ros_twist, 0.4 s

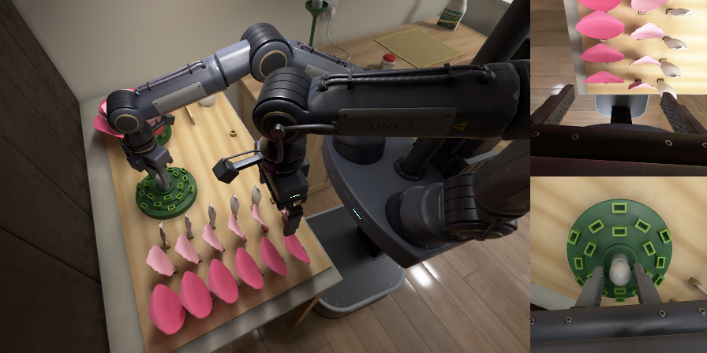R 666 -202 98, 0 1 -100, -64 77 1, 37. L 440 69 256, 0 0 -100, 0 -100 0, 110. Base. Camera 558 298 684, -22 -55 -80, -93 36 2

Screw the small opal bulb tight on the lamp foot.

right_twist: {linear: {x: 0.001, y: 0.002, z: 0.001}, angular: {x: -0.02, y: -0.01, z: 0.54}}
right_gripper: {position: 0.037}
left_twist: {linear: {x: 0.000, y: 0.000, z: 0.000}, angular: {x: 0.00, y: 0.00, z: 0.00}}
left_gripper: {position: 0.110}
cmd_vel: {linear: {x: 0.000, y: 0.000}, angular: {z: 0.000}}
